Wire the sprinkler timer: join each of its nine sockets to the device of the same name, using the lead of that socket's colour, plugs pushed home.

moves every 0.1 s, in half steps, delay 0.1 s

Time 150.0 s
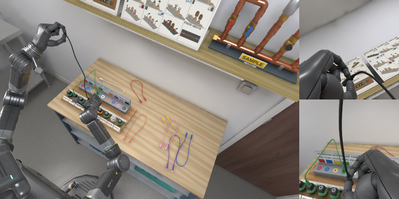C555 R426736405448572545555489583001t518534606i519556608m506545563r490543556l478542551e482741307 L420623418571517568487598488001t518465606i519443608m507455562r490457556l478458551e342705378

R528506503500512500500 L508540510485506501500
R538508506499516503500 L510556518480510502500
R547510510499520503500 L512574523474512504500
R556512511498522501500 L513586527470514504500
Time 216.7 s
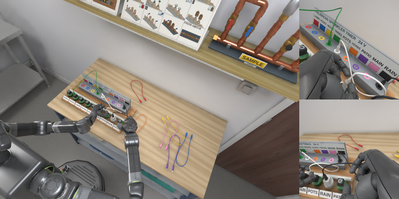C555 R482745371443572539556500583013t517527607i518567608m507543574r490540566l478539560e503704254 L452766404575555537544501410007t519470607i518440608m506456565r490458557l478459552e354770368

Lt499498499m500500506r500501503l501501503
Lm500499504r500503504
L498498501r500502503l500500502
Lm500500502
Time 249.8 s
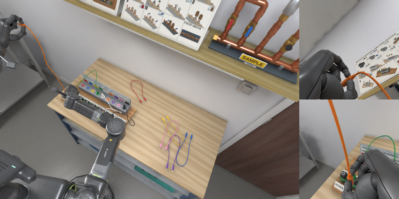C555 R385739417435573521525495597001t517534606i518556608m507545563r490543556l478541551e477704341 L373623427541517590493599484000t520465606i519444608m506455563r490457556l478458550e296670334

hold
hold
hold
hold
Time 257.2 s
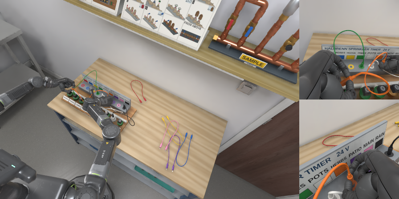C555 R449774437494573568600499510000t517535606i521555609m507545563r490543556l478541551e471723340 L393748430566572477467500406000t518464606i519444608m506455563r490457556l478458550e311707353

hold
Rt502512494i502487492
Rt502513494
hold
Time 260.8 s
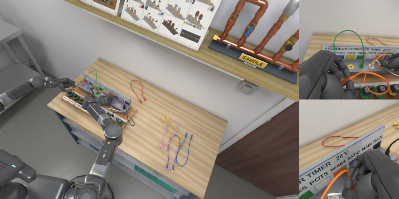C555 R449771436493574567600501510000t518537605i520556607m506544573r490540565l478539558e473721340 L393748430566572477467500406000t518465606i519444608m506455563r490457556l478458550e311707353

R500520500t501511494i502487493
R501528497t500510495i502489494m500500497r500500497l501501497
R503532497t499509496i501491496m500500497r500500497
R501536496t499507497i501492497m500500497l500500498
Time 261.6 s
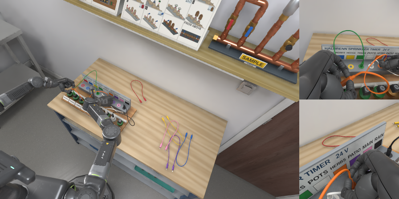C555 R449773437493573568600500510000t520537604i519554606m507544567r490540559l479540554e472722340 L393748430566572477467500406000t518465606i519444608m506455563r490457556l478458550e312707353

Rt499511496i502490496
Rm500501498r500501499l500501499
Rt498510496i499489496
Rr499501499 Le500510500
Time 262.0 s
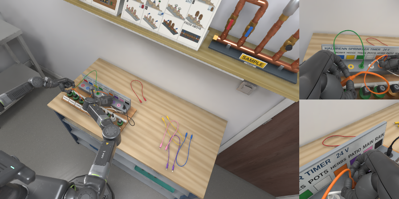C555 R449773437493573568600500510000t520538604i519554605m507544563r490541557l478541552e471722340 L393748430566572477467500406000t518465606i519444608m506455563r490457556l478458550e312707353

Rr499501499 Le499524498
Ri500490496 Le499534496
Le501536497
Rt498509497i500492497r500501500 Le503536497
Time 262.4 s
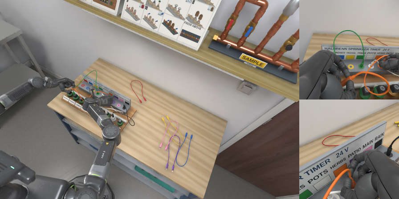C555 R449774437493573568600500510000t521538604i521553605m507545563r490542556l478542551e471723340 L393748430566572477467500406000t518465606i519444608m506455563r490457556l478458550e312711353

Ri500492497 Le505536496
Rt498508497 Le506530498
Ri498493498
hold
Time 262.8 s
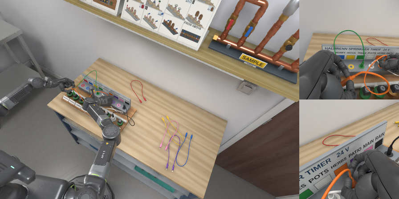C555 R449773437493573568600500510000t520538604i520553605m507545563r490543556l478542551e471723340 L393748430566572477467500406000t518465606i519444608m506455563r490457556l478458550e312718352

hold
hold
R504528488 L506498498499496498500
R506528485t498504499i499495499m500500502r500500501l501499501 L509496497501492496500
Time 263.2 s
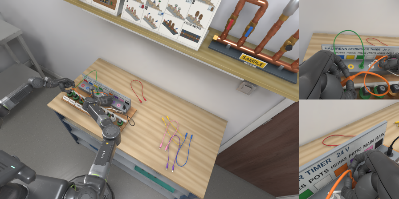C555 R449774437493574567600500510000t521538604i521553604m507545563r490543556l478542551e471723340 L393748430566572477467500406000t518465606i519444608m506455563r490457556l478458550e312719352

R505526484t497496503i498504502m500499506r500499502l501498503 L515496495499486492500
R506524479t497490503i497512503m500497508r500498506l500499505 L522494495498480488500
R505520471t497489503i497515503m500499508l501498507 L525492494497476484500
R506512460t498490501i496516504m500500506l500499505 L529490492498472482500
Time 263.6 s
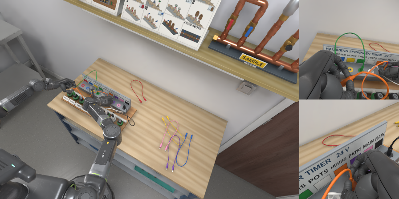C555 R449774436493574567600500510003t518532606i520557604m507543570r490541560l478540555e472723340 L397748431573567484478501402000t518465606i519444608m506455563r490457556l478458550e310719351

R507478464t499493500i498508502r500500502l501499503 L531490492500470481500
R505454463t500498500i500501501r500500502l500500501e537474496 L529488492500470481500
R503434465t500501500i500498500r500500502e537464496 L529490492499472479500
R505422469r500500502e533460498 L533490491499472479500
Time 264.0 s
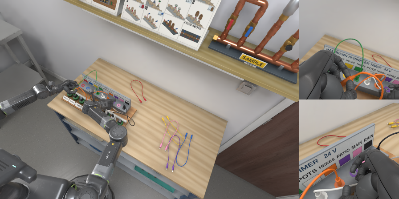C555 R450770428493574567600501510016t517525607i517569608m507543574r490541564l479539559e480721338 L403745430583556500499502400000t518465606i519444608m506455563r490457556l478458550e307718350

R504416473500494500500e538458494 L535492491499472479500
R503420476500488500500e539460491 L534490493501472479500
R502438474500480500500r500499501e546468485 L530490496503472478500
R499460466500474500500e554478478 L530492496504472480500
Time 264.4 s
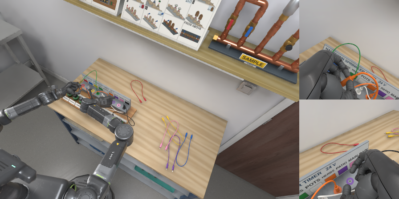C555 R450754423489574566599501515014t517526607i517568608m507543574r490541565l479539559e488713337 L410743429589543517518501402000t518464606i519444608m506455563r490457556l478458550e310727348

R496478457500466500500 L530492494504472480500
R496488449501462502500 L529496492506472481500
R497494446501460502500 L522510491505478484500
R497496446503460501500 L515528489504482486500t500490495
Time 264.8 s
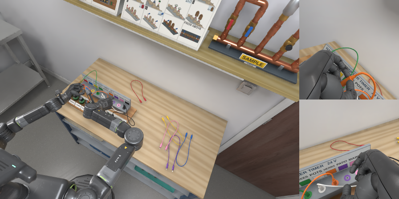C555 R449750414473574562592501539014t517526607i517568608m507543574r490540566l479539559e500710331 L416742429589530535537500407000t518464606i519444608m506455563r490457556l478458550e318743345

R494496445503460501500e559490455 L504546488503488491500
R493496446501462502500e555488455 L499562485503494495500
R493494446501460502500 L496568487
R493496447501460502500 L494566489e508532472
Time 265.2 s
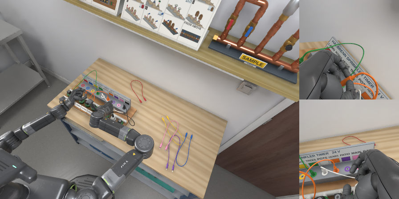C555 R447749403457573553578501563014t517526607i517568608m507543574r490540566l479539559e513708321 L416753427588524542543499410000t518464606i519444608m506455563r490457556l478458550e324755339

R494496451501464502500 L498556494e508524479
R495496460500470500500 L499542496e510518484
R495496472500478500500 L499526498e508512491
R496496480500486500500 L497518499
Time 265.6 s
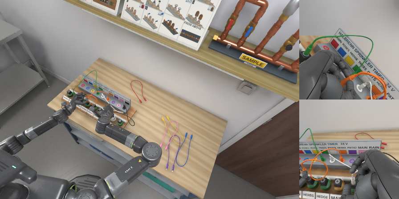C555 R445749393445573541560501580014t517526607i517568608m507543574r490540566l479539559e522707312 L416763426588524541543499410000t518464606i519444608m506455563r490457556l478458550e326761334

R496498489500492500500
hold
hold
hold
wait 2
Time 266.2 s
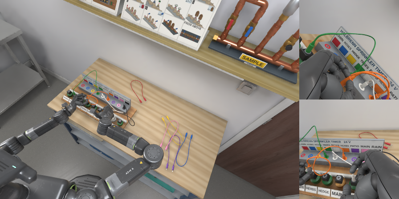C555 R445749391443572538556501583014t517526607i517568608m507543574r490540566l479539559e524707309 L416765426588524541543499410000t518464606i519444608m506455563r490457556l478458550e326762333

R497498499 L497498499
hold
hold
L497498499
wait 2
L500500500
L500504500
L500506500
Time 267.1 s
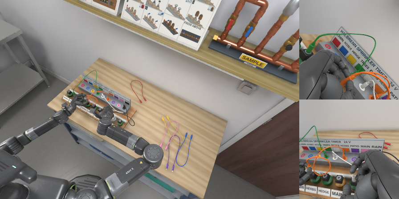C555 R445749391443572538556501583014t517526607i517568608m507543574r490540566l479539559e524707309 L416765427588524542543499410000t518464606i519444608m506455563r490457556l478458550e326762333

L499508498
L499506498
L497506499
L497504499
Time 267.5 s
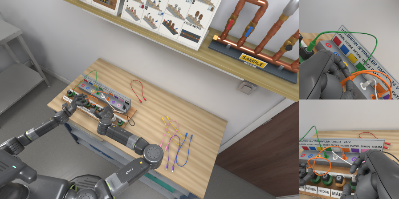C555 R445749391443572538556501583014t517526607i517568608m507543574r490540566l479539559e524707309 L416767427588524541543499410000t518464606i519444608m506455563r490457556l478458550e327762332

hold
L499502498
hold
hold
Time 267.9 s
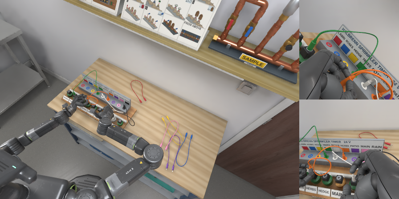C555 R445749391443572538556501583014t517526607i517568608m507543574r490540566l479539559e524707309 L416768427588524541543499410000t518464606i519444608m506455563r490457556l478458550e327763332

hold
L495498497499498504500
L492500496498498507500
R497498499 L490500495499500509500
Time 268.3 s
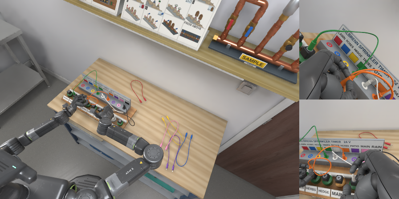C555 R445749391443572538556501583014t517526607i517568608m507543574r490540566l479539559e524707309 L416768427587526542544499410000t518465606i519444608m506455563r490457556l478458550e327763332

L490500495499500509500
L492500496498500507500
hold
hold
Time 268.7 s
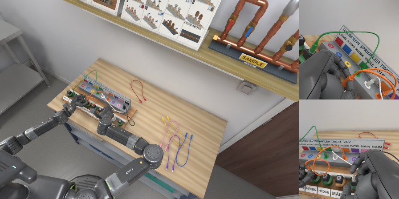C555 R445749392443572538556501583014t517526607i517568608m507543574r490540566l479539559e524707309 L415768426586531542544501410000t518465606i519444608m506455563r490457556l478458550e325761333

hold
hold
hold
L495502497506500494500
L492506496511500490500
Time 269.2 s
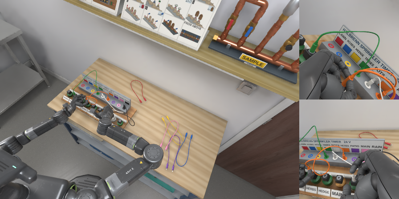C555 R445749392443572538556501583014t517526607i517568608m507543574r490540566l479539559e524707309 L415768426586531542543501410000t518465606i519444608m506455563r490457556l478458550e325761333

L494510496510500492500
L497512497
L497514499
hold
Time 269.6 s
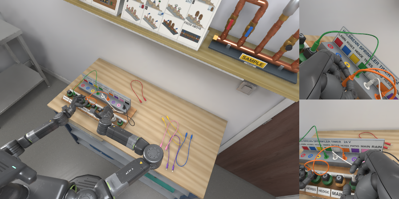C555 R445749391443572538557501583014t517526607i517568608m507543574r490540566l479539559e524707309 L414769426587524543543504410000t519465606i519444608m506455563r490457556l478458550e327765329

hold
hold
L497504499t499495498i501506497
L497498499t499500500i500501500
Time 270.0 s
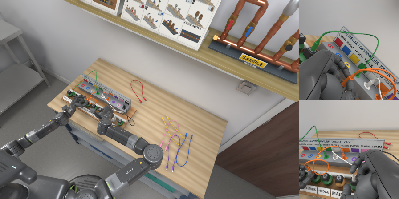C555 R445749391443572538556501583014t517526607i517568608m507543574r490540566l479539559e524707309 L414769426587524543544504410000t519465606i519444608m506455563r490457556l478458550e327765329

L497494499497498505500t500501500i500499500e490484514
L499490498494498513500t500502500i500498500e483472525
L499484498490498520500t500502500i500498500e479458539
L499480498485500526500e481448544
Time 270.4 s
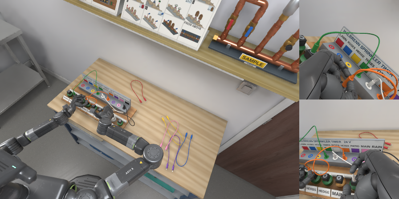C555 R445749392443572538556501583014t517526607i517568608m507543574r490540566l479539559e524707309 L414769426585531543544504411003t519467606i519442608m506455563r490457556l478458550e325762332

L499480496482500529500i500499500e486444547
L501482496480500528500i500498500m500501504r500502503l500501503
L499486496482502523500t499499500m500502507r500503504
L499488496489502516500i499498500m500502507r500502507l501502506
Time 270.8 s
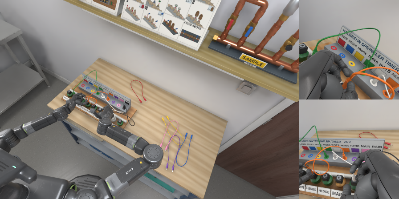C555 R445749392443572538556501583014t517526607i517568608m507543574r490540566l479539559e524707309 L414766426577552538544501410005t519468606i519440608m506456565r490458558l478459552e323752341

Lm500500506l501501503
L499496498499500503500m500499505r500500504
Lm500500502r500500502l500500502
Lm500499502r500500502
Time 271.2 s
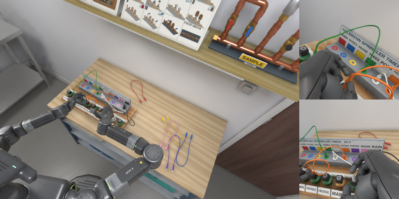C555 R445749392443572538556501583014t517526607i517568608m507543574r490540566l479539559e524707309 L414766425574557536544500410004t518467606i518438608m506457573r490460564l479460556e323748343

Lr500500502
Lt500496500i501505500l501501502
L502496499500502500500t500493497i501508496m500500499r500500499l501500501
L503496501t499499500i500502500m500500501r500500501l500500502
Lt500499498i501504498m499500500r499500500l500500501
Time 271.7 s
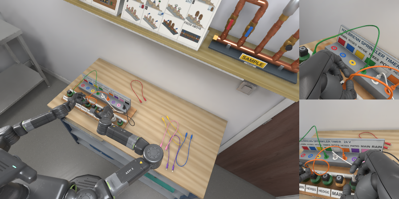C555 R445749392443572538556501583014t517526607i517568608m507543574r490540566l479539559e524707309 L414765426574557535543500410000t518463605i519444606m506456573r490460565l479461559e323748344

L499502498t501490494i502511494m500500498r500500498l500500498
L499508496t503480487i504520486m500500497r500500497
L497512497t503480488i503519487m500500497r500500497
L495518497t502483490i502517489m500500497r500500497l501499497
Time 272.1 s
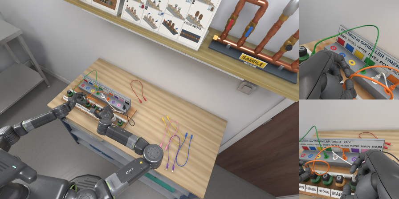C555 R445749391443572538556501583014t517526607i517568608m507543574r490540566l479539559e524707309 L414766426574557535543501410000t518462605i521445607m506456571r490460564l479461557e323748344

L493526498t502485491i502515491m500500497r500500497
L493534498t501487493i502512494m500500497r500500497
L496538501t498490495i501507498m500500497r500500497l500500498
L503526503t498496499i500503500m500500497l500500498
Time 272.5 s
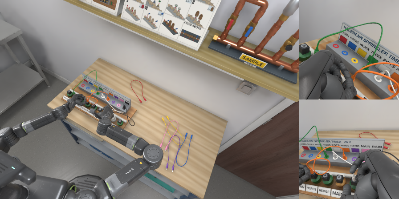C555 R444748391443572538556501583014t517526607i517568608m507543574r490540566l479539559e524707309 L412769425574557536543501410000t520460603i520450604m506456568r490460560l479460555e323749342

L507524502t498498501i500501502m500500497r500499497l500500498
Lt498503503i499494504m500500508r500500507l500501506
Lt498503504
Lt499504504
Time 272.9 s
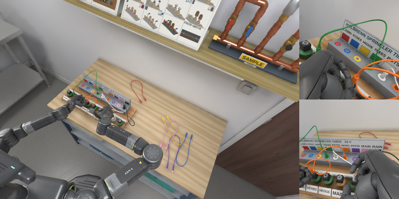C555 R444748391443573538556501583014t517526607i517568608m507543574r490540566l479539559e524707309 L412772426574557536543500410000t517460603i519446607m506457570r490460562l479461556e322751341

Lt500505505
Lt501506505
L502498499500500500500t502506506
Lt502506506r500499501
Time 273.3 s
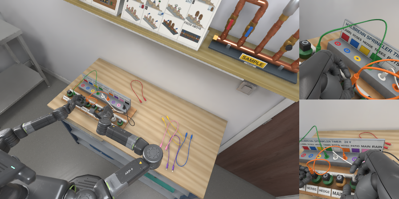C555 R444748391443573538556501583014t517526607i517568608m507543574r490540566l479539559e524707309 L412772425574557536543500410000t516460604i519444608m506456574r490460566l478461559e323751341

Lt503506505
hold
hold
L502498499500500500500t503505504
hold
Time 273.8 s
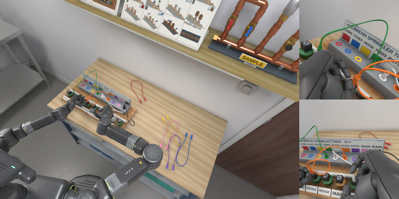C555 R444749392443573538556501583014t517526607i517568608m507543574r490540566l479539559e524707309 L411772426574557536544500410000t517463606i519444608m506456574r490459567l479461559e322751341

hold
Lt502503503
hold
Lt502508502i499495500
hold
Lt501509502
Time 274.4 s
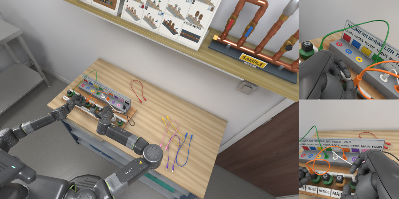C555 R444749392443573538556501583014t517526607i517568608m507543574r490540566l479539559e524707309 L410772426574557536544500410000t518464608i519443608m506456574r490459567l479461559e322751341

L507496496
L509494495t501506502
L511494496t500501500
L510488499t499496498
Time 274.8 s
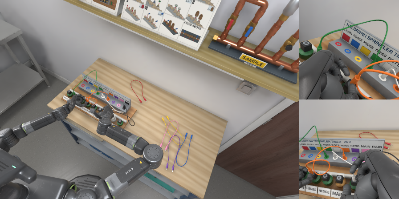C555 R445749392443573538557501582014t517526607i517568608m507543574r490540566l479539559e524707309 L411772426574557536544500410010t519473609i518439608m506456574r490459567l479461559e322751341

L510482499500502500500t499495498r500501499
L510478499t499496498
L509476497
L508476497
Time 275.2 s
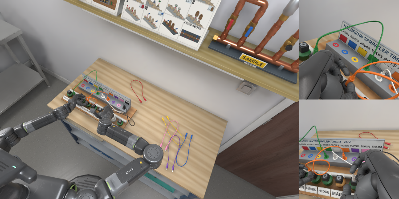C555 R445749392443572538557501582014t517526607i517568608m507543574r490540566l479539559e524707309 L414770425574558535543500410006t518469607i518439608m506456574r490460566l479461559e323750342

L505482496
L503490497
L501494497
hold
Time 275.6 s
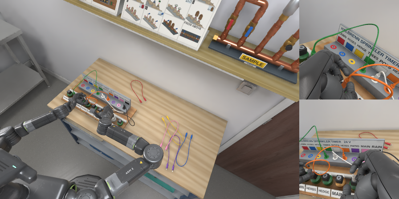C555 R445749392443572538556501583014t517526607i517568608m507543574r490540566l479539559e524707309 L415766425574558535543500410005t518468606i518439608m506456574r490460566l479461559e324749343

hold
L496496499t500497500i501505500
hold
L496496499t500497500
Lt500497500
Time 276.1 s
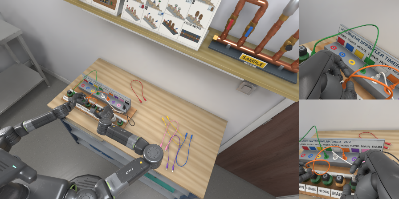C555 R445749392443572538556501583014t517526607i517568608m507543574r490540566l479539559e524707309 L415766425574557535543500410001t518465607i519443608m506456574r490460566l479461559e324749343

L497502499t500502500
L497508497t500497497i500505497m500500499r500499499l500500499
L495512497t500500499i499500500m499500500r500500501l501500500
L493514498t500498499i500502499m500500499r499500500
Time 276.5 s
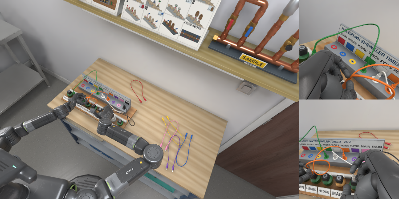C555 R445749392443572538556501583014t517526607i517568608m507543574r490540566l479539559e524707309 L414767425574557535543500410000t518464605i519445607m506456574r490460565l478461559e324750343

L493520498t500494498i501506497m500500497r500500498l500500498
L494528500t501490495i502510495r500500497l500500497e497504497
L494534500m500500497r500500497
L494538500m500500497r500500497l501499498
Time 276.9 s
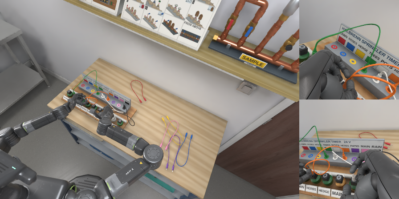C555 R445749391443572538556501583014t517526607i517568608m507543574r490540566l479539559e524707309 L414768425574557536543501410000t520464606i519445606m506456571r490460563l479461557e323750343

Li501509496m500500497r500500497l501499498
L497530497
Lt499491496i501508497m500500497r500500497l500500498
Lm500500497l500500498
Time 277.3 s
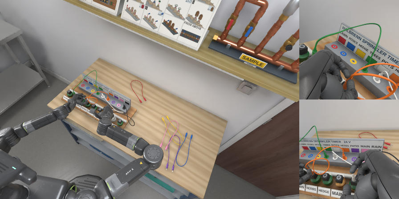C555 R445748391443572538556501583014t517526607i517568608m507543574r490540566l479539559e524707309 L414769426574556536543502410000t520464605i519446606m506456568r490460560l479460555e323750342

Lm500500497r500499497l500500498
R503498501499502498500t500503500i500498500 L497520497t498493497i500506498m500500499r500500499
R511498503500504494500t501508497i501492497m500500499r500501499l500500499 L497506499500500500500t497499500i499499500m500500504r500500502l500500502
R524498503499506490500t500502500i500498500m499500500r500501500l501500500 L497498499t497506502i498491502m500500506r500500506l500501504
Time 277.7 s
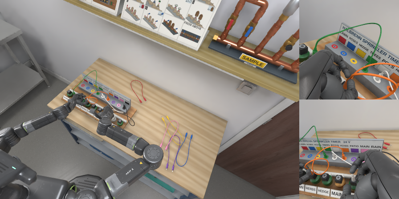C555 R445748391444573539557501582012t517528607i517566608m507543574r490540566l478539559e524707309 L414769426574557536543501410000t520464606i520446606m506456565r490460558l479460553e323750342

R539496502499510484500t501504498i501495498 L495496497t497509501i498487501m500500506l500501503
R552496500497514478500t502513495i503487494m500500498r500500498l500500498 L488494496t497511502i498487502m500499504r500500504l501502503
R565496498493518473500t500500501i500500501m500500501r500499500l500500501e504478494 L482488489t498507500i499494500m500500504l501501503
R571494500491520472500r500500501l500500501e501474497 L474476485t500502500r500500502l500500502
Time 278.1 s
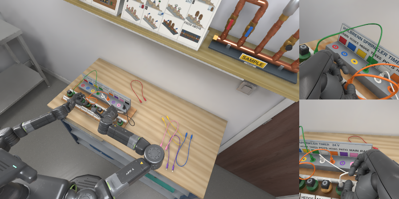C555 R455749392457580541563495577000t518538603i520556604m506543573r490540565l479539558e525705308 L412768425574556536543501410014t517473607i517433608m506456572r491460564l479462557e322750342

R574492501491520472500e501476497 L467462483i500501500
R574496501489518472500e498478501 L470452480500504500500t500499500l500499501
R574496501485518473500 L479440475500508500500
R572496501484518476500 L495438466499512504500e470462510
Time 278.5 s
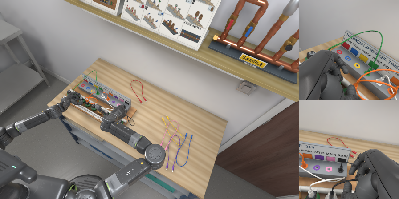C555 R472748392479590539571487569007t517531607i518563608m506543575r490540566l479539560e525700307 L407760422575556535541502409014t517474607i517433608m506456574r491460565l479461559e316747341

R572494501482518477500 L515438457498520507500
R572494501480518477500 L532448449497528509500
R573496503479518480500 L544458443495534510500
R575496503479518482500 L551460439496536512500
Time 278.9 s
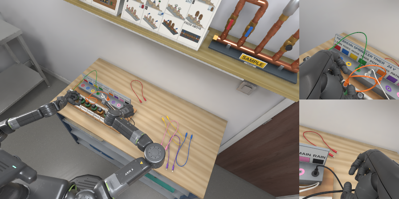C555 R488748392498596527577484561007t517531607i518563608m506543575r490541566l479539560e525697308 L410749412576561522527502404014t517474607i517433608m506456574r491460565l479461559e311739344

R575494503478518484500e492484509 L556462435497538511500e508478516
R574494501476518485500e490482509 L556462435497538511500e514460525
R572494501475516487500e489488512 L555462436498538513500
R572496501473516490500e489492512 L550464441500536513500
